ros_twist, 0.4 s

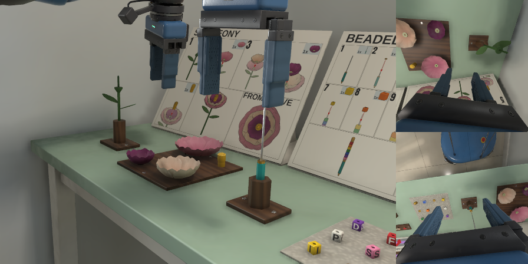R 400 -130 192, 0 0 -100, 0 100 0, 94. L 551 222 160, 7 17 -98, 20 96 18, 47. Base. Camera 25 -468 265, 65 72 -25, 74 -67 3

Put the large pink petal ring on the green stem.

right_twist: {linear: {x: -0.011, y: -0.005, z: 0.001}, angular: {x: 0.00, y: 0.00, z: 0.00}}
right_gripper: {position: 0.094}
left_twist: {linear: {x: -0.013, y: -0.177, z: -0.111}, angular: {x: 0.47, y: -0.16, z: -0.54}}
left_gripper: {position: 0.014}
cmd_vel: {linear: {x: 0.000, y: 0.000}, angular: {z: 0.000}}
